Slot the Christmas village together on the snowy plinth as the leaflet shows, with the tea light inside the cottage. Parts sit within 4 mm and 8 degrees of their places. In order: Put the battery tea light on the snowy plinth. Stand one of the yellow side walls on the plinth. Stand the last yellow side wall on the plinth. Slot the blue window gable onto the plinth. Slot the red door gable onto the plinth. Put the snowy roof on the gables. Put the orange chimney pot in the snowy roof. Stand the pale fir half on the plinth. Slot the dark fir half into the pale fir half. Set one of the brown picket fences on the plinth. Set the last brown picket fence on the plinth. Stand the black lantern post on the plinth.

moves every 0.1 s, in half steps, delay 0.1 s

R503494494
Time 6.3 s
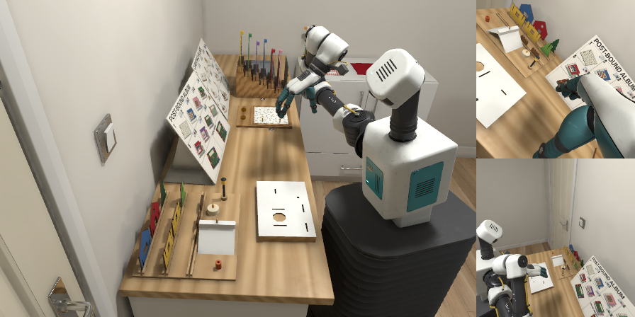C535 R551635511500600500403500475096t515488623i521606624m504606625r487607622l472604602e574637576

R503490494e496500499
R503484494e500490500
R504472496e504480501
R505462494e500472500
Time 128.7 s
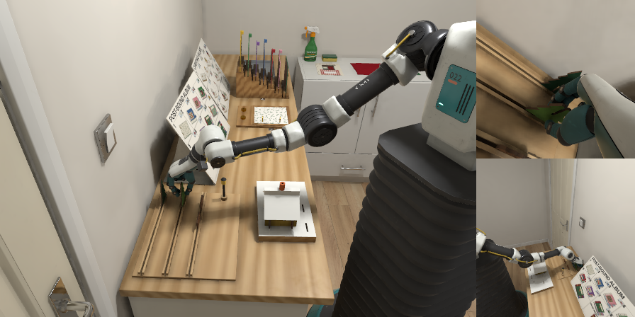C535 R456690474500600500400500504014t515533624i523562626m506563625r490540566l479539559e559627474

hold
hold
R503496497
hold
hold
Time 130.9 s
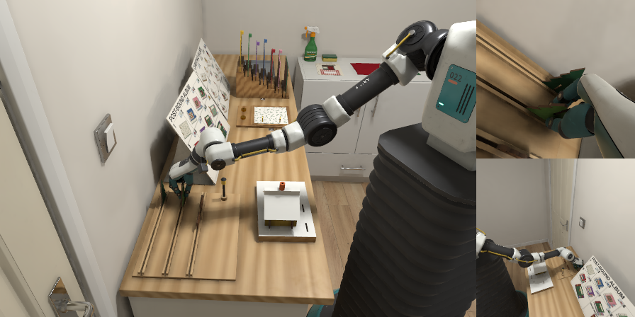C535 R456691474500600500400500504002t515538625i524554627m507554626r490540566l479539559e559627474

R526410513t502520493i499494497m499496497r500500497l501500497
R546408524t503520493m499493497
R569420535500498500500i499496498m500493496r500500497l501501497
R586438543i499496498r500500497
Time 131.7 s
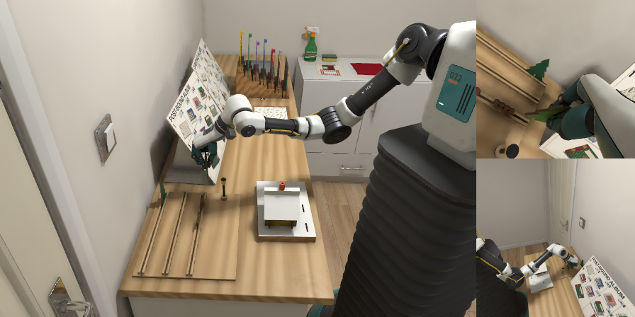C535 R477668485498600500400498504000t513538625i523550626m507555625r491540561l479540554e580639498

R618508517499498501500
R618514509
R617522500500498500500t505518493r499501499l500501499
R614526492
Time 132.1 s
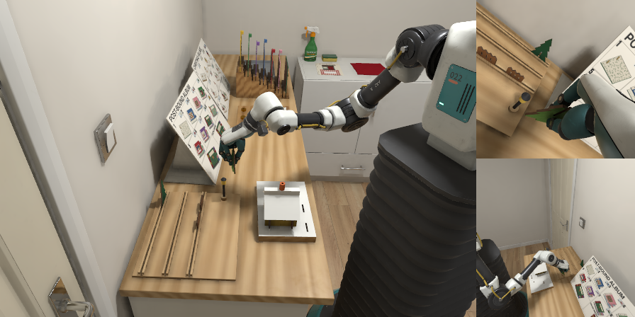C535 R499669489496600500400496503000t513538625i523550626m507555625r491540558l479541552e599639517

R614532484500500500500
R608538478i499496498r500501499l500501499
R603546475501500501500
R584550477500498503500
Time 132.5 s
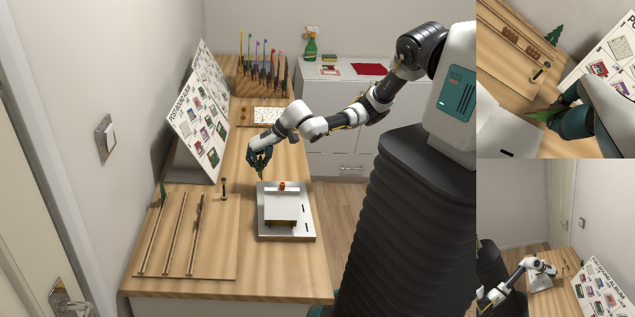C535 R521675487496600500400496503000t514538625i523550626m507554625r490541557l478542552e619638523

R557550483i499496498r500502499
R531544491
R510526495
hold
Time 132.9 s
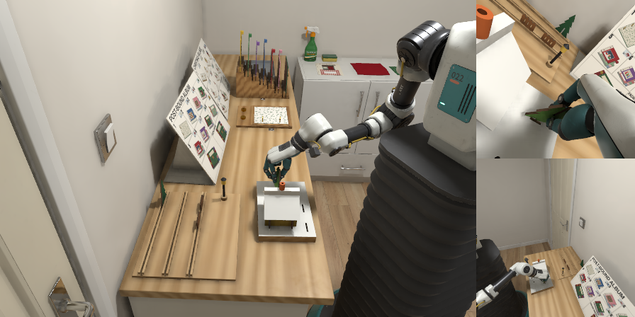C535 R534684484494600500400494502000t514538625i523550626m507554625r490543556l478542551e635641515

hold
hold
hold
hold
R498498496
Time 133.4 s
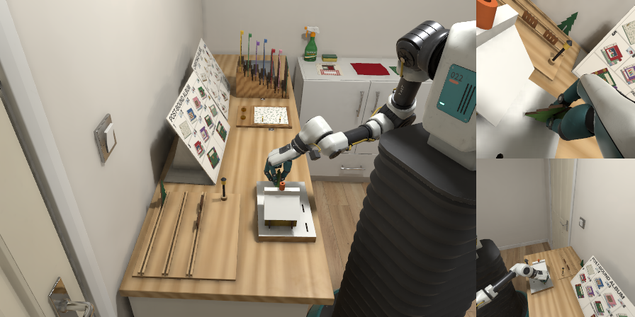C535 R534686484494600500400494502000t514538625i523550626m507554625r490543556l478542551e635641515

R496500496
R496500496
hold
hold
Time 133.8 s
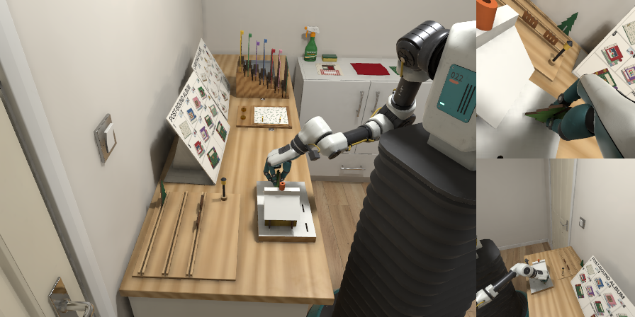C535 R534686484494600500400494502000t514538625i523550626m507554625r490543556l478542551e635642514

R499498499501502499500
R497496497497510497500
R496492499493520493500t506519493i499497498m499492496
R496490499490526493500
R496490499491528492500
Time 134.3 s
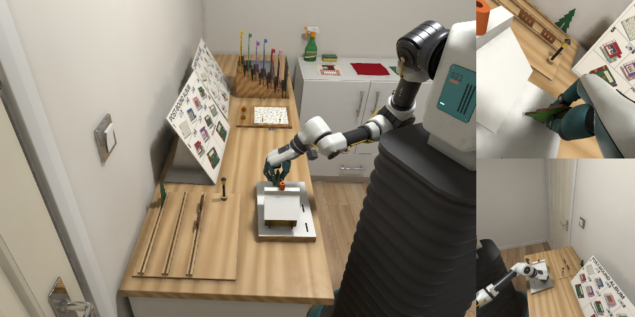C535 R533685484496600498400497508000t514538625i523550626m507554625r490543556l478542551e634642513

R497500497493522493500
R497506497496516496500
R497508497
R500502497
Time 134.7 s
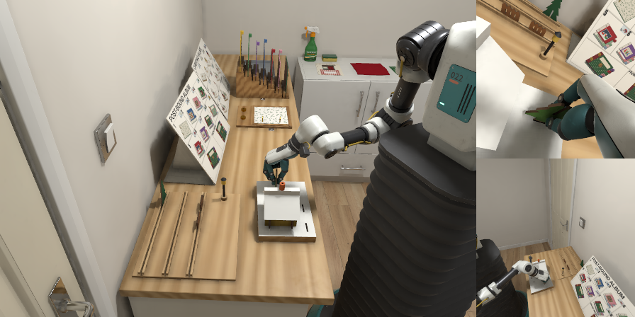C535 R533685484500600493403502523000t515538625i523551626m507554625r490543556l478542551e632644511

R500498497500500500500
hold
hold
R500500500496496502500
R500504503487488502500
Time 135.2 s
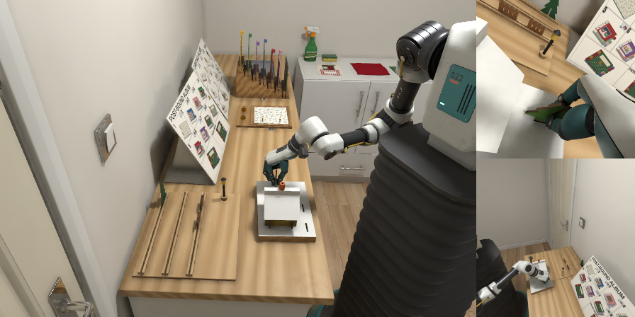C535 R533686484500600493403502524000t515538625i523551626m507554625r490543556l478542551e632644510

R502506504484486502500
R502504504
R501502499
hold
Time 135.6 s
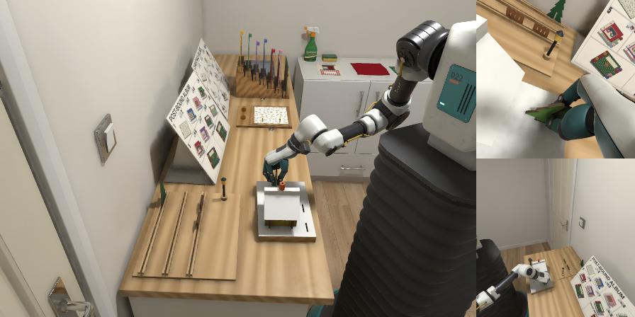C535 R533687485500599485402502518000t515538625i523551626m507554625r490543556l478542551e631639520

R500500494
R499502499
R499504499
R499498499t504519493i500496498m499494497
